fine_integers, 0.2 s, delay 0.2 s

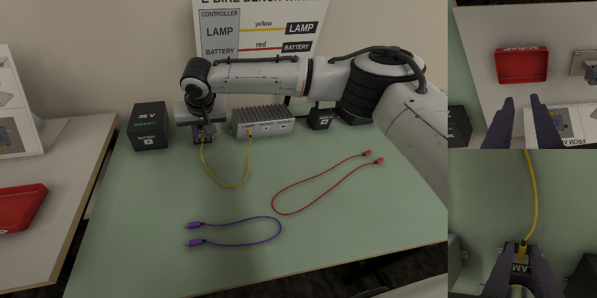R 621 -85 51, 38 -3 -92, 10 100 0, 26. L 439 401 257, 42 0 -91, 0 100 0, 26. Base. Head -16 44. Camera 149 -23 451, 69 -20 -69, -28 -96 0
62127,-8481,5065,1361,27417,-226,2569,43937,40115,25748,-67,27095,-21,2616,0,0,0,-2788,7668

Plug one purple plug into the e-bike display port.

58507,-7572,10061,-74,27434,518,1869,43926,40115,25756,-68,27094,-21,2616,22,1,2,-2808,7663
